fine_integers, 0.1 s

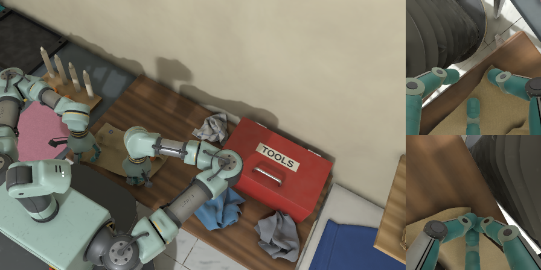R 304 -56 47, -14 1 -99, -48 87 7, 0, tips 0 -3 146, -2 7 146, -12 5 145. L 278 156 27, -19 -6 -98, 21 97 -11, 41, tips 0 28 147, 24 -14 147, -24 -14 146. Base. Camera -85 -412 1232, 49 18 -85, 49 -87 10
30383,-5629,4662,7610,-29076,-618,0,0,-292,14638,-209,694,14639,-1212,526,14465,27829,15589,2712,-3321,-29335,1288,4053,0,2848,14657,2415,-1417,14672,-2440,-1437,14630,0,0,0

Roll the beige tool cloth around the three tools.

30371,-5617,4666,7607,-29076,-613,3093,0,2131,12899,-2750,-1598,11898,1482,-864,12514,27827,15645,1791,-3306,-29337,1301,4068,0,2916,14690,2399,-1415,14677,-2513,-1507,14687,-2,4,1
